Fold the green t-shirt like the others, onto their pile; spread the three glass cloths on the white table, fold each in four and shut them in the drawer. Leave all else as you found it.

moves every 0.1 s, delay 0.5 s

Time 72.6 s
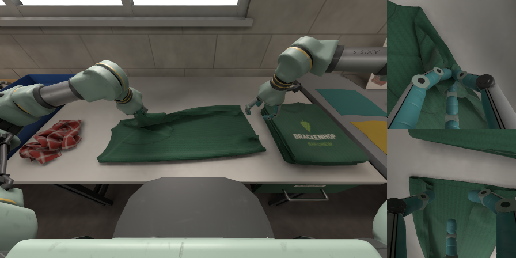C549 R568590355500597526466524409060t500462647i533519647m467519647e619521292 L442592356493584553488446583001t500509647i508497647m493497647e381553300 E500549

L501520490502501500500i460522459
L500512494
hold
L500501498
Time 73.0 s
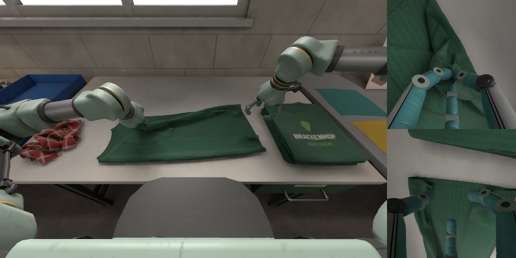C549 R568590355500597526466524409060t500462647i533519647m467519647e619521292 L442601349493583556490444582001t500509647i508497647m493497647e379558297 E500549

hold
hold
R497501505499498499500t500503500i497498500m503498500
R493504511497495499500t500509498i489494497m510494497
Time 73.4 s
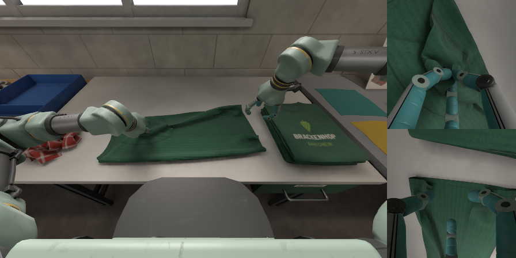C549 R568590355500597526466524409060t500462647i533519647m467519647e619521292 L443609346493581558491441581001t500509647i508497647m493497647e379564296 E500549

R488509520495491498500t500503500i497498500m502498500
R484512527493487498500t500510497i488493496m512493496
R482514532491484498500t500497501i503502501m497502501
R481515533490483498500i504502501 L500499499
R482516531490482498500
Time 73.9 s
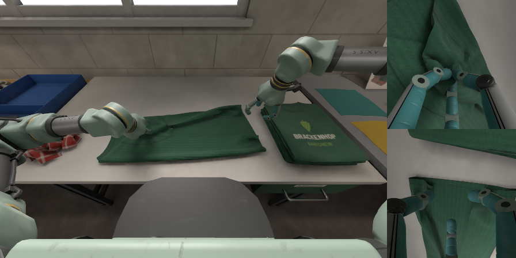C549 R568590355500597525466524409059t500463647i533519647m468519647e618521292 L443609346493581558491441580001t500509647i508497647m493497647e378564296 E500549

R483516528490482498500m497502501
R486516522490482498500
R489517517491482498500
R492523512494487498500
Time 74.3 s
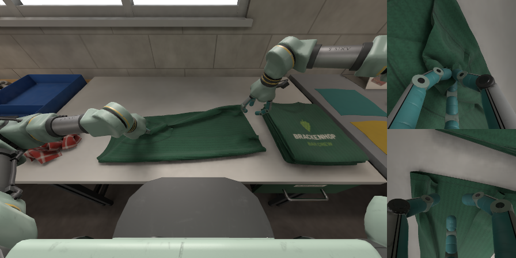C549 R563595365499599517481516403043t500469646i525515645m475515645e607523303 L443609346493581558491441580001t500509647i508497647m493497647e379564295 E500549

R495528508496492499500
R497529505
R499526502
R500518500
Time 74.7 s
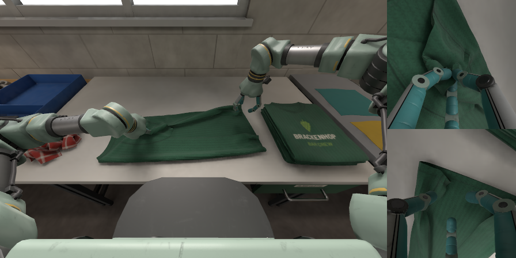C549 R558600372499600506498506400053t500466647i530517646m470517646e597526311 L443609346494581558491441580001t500509647i508497647m493497647e379564295 E500549

R500511499
R500506499
R500503499
hold
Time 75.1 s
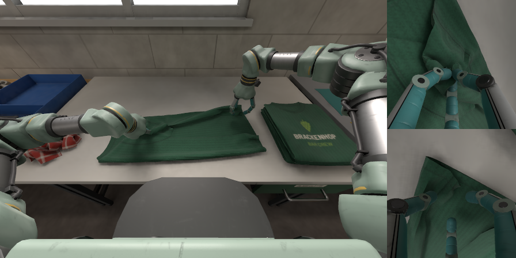C549 R556608376501600499510499401053t500465647i530517646m470517646e590532316 L443609346494581558491441580001t500509647i508497647m493497647e379564295 E500549

hold
hold
hold
hold
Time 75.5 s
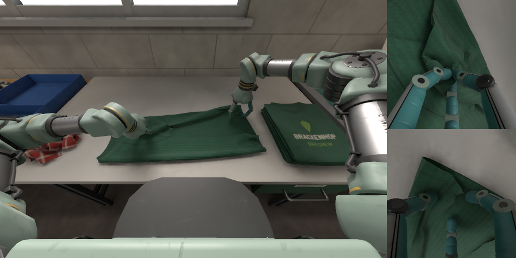C549 R556613376501600499511499401053t500465647i530517646m470517646e590535317 L443609346494581558491441580001t500509647i508497647m493497647e379564295 E500549

R501500498
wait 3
Rt500503500i497499500m502498500
Rt500505500i496498500m504498500
Rt500505500m504498500
Rt500505500i496497500m504498500
Rt500505500i496497500m504498500
Rt500505500i496498500m504498500
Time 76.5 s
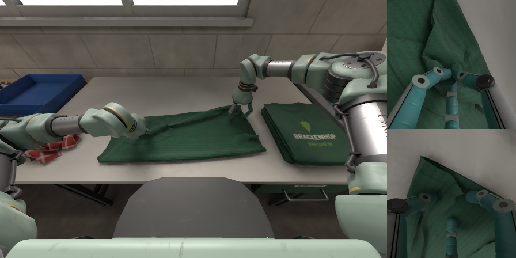C549 R556614376501600500511500401053t500466647i530517646m470517646e590536317 L443609346494581558491441580001t500509647i508497647m493497647e379564295 E500549

Rt500505500i496498500m504498500
Rt500505500i496498500m504498500
Rt500505500i496498500m504497500
Rt500505500i496498500m504497500
